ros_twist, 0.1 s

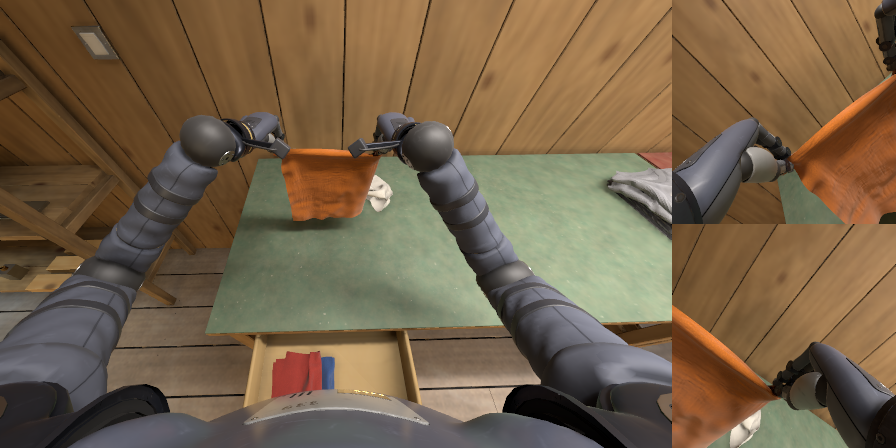R 609 -105 1133, 47 5 -88, 88 8 47, 0, tips 15 43 124, 22 50 126, 3 49 125, -12 47 122, -27 49 109. L 603 138 1134, 43 -10 -90, -88 20 -44, 0, tips 14 -42 125, 22 -51 126, 9 -51 127, -12 -47 121, -27 -49 109. Base. Head 0 52. Camera 125 0 1453, 62 0 -79, 0 -100 0

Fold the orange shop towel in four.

right_twist: {linear: {x: 0.000, y: 0.000, z: 0.000}, angular: {x: 0.00, y: 0.00, z: 0.00}}
right_gripper: {position: 0.000}
right_thumb: {thumb_x: 0.000, thumb_y: 0.000, thumb_z: 0.000}
right_index: {index_x: 0.000, index_y: 0.000, index_z: 0.000}
right_middle: {middle_x: 0.000, middle_y: 0.000, middle_z: 0.000}
right_ring: {ring_x: 0.000, ring_y: 0.000, ring_z: 0.000}
right_little: {little_x: 0.000, little_y: 0.000, little_z: 0.000}
left_twist: {linear: {x: 0.000, y: 0.000, z: 0.000}, angular: {x: 0.00, y: 0.00, z: 0.00}}
left_gripper: {position: 0.000}
left_thumb: {thumb_x: 0.000, thumb_y: 0.000, thumb_z: 0.000}
left_index: {index_x: 0.000, index_y: 0.000, index_z: 0.000}
left_middle: {middle_x: 0.000, middle_y: 0.000, middle_z: 0.000}
left_ring: {ring_x: 0.000, ring_y: 0.000, ring_z: 0.000}
left_little: {little_x: 0.000, little_y: 0.000, little_z: 0.000}
cmd_vel: {linear: {x: 0.000, y: 0.000}, angular: {z: 0.00}}
head: {pan: 0.00, tilt: 0.00}
